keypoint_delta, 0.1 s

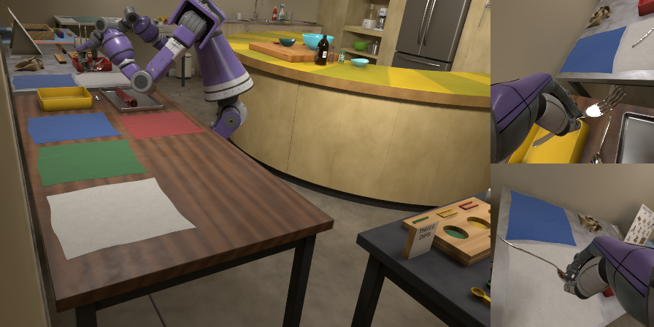R -673 379 2129, 0 100 0, -99 0 13, 0, tips 15 39 124, 24 55 125, 6 54 124, -10 43 56. L -673 395 1784, -1 100 1, 97 1 -23, 3, tips 14 -37 125, 24 -55 125, 7 -56 126, -10 -41 60. Base. Camera 1409, 3 41 91, 100 -8 0

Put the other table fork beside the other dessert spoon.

R500499500t500507497i498496498m500497499r500500500 L500500500495499501504499499t500494498i499503499m499503499r500500500 B498502503
